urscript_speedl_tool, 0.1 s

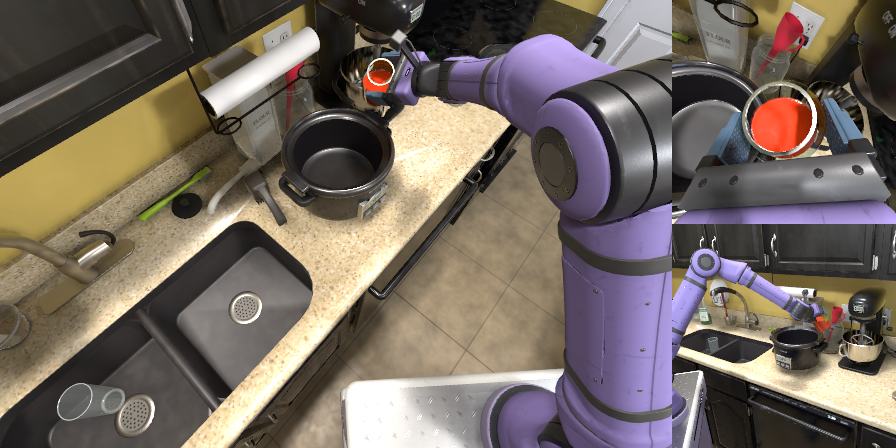R 105 483 645, -68 43 60, 39 -48 79, 81. Camera 1708, 0 88 48, 100 0 0

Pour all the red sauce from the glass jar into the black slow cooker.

speedl(in_tool([0.016, -0.014, 0.008, -0.03, 0.04, -0.06]), a=5)
rq_move(61)
